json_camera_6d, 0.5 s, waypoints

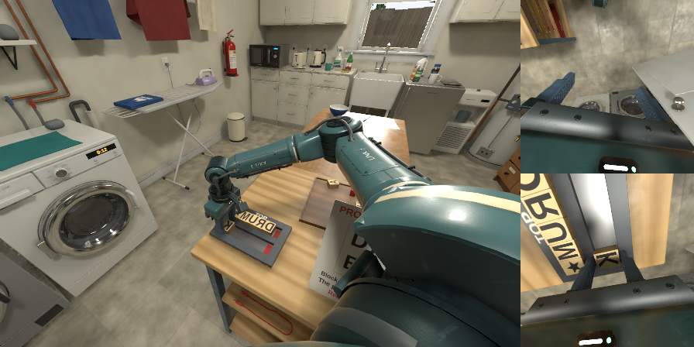R -107 162 623, 0 81 58, -49 50 -71, 46. L -458 86 126, 0 81 59, -77 38 -52, 110. Base. Head -40 36. Camera 532, 0 -81 -59
{"right": {"position": [-0.107, 0.162, 0.623], "rotation": [0.869, 0.288, -0.402, -0.495, 0.505, -0.707], "gripper": 0.046}, "left": {"position": [-0.458, 0.086, 0.126], "rotation": [0.641, 0.451, -0.621, -0.768, 0.377, -0.518], "gripper": 0.110}, "base": [0.000, 0.000, 0.000], "head": [-0.696, 0.628]}

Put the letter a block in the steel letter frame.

{"right": {"position": [-0.106, 0.151, 0.616], "rotation": [0.861, 0.298, -0.411, -0.508, 0.504, -0.698], "gripper": 0.052}, "left": {"position": [-0.459, 0.086, 0.126], "rotation": [0.641, 0.451, -0.621, -0.768, 0.377, -0.518], "gripper": 0.110}, "base": [0.000, 0.000, 0.000], "head": [-0.695, 0.628]}
